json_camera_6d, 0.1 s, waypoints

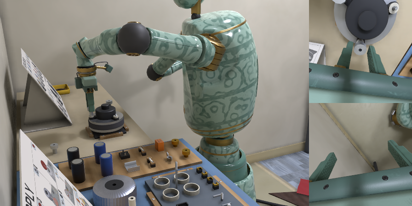R 259 -76 1980, 5 94 33, 0 33 -94, 110. L -235 14 1228, 3 95 32, 34 29 -89, 32. Base. Camera 1328, -3 -95 -32
{"right": {"position": [0.259, -0.076, 1.980], "rotation": [0.999, -0.044, -0.019, -0.003, 0.334, -0.942], "gripper": 0.110}, "left": {"position": [-0.235, 0.014, 1.228], "rotation": [0.939, -0.140, 0.313, 0.341, 0.289, -0.894], "gripper": 0.032}, "base": [0.000, 0.000, 0.000]}

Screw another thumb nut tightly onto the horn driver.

{"right": {"position": [0.259, -0.076, 1.980], "rotation": [0.999, -0.044, -0.019, -0.003, 0.334, -0.942], "gripper": 0.110}, "left": {"position": [-0.236, 0.014, 1.228], "rotation": [0.940, -0.140, 0.310, 0.338, 0.290, -0.895], "gripper": 0.000}, "base": [0.000, 0.000, 0.001]}
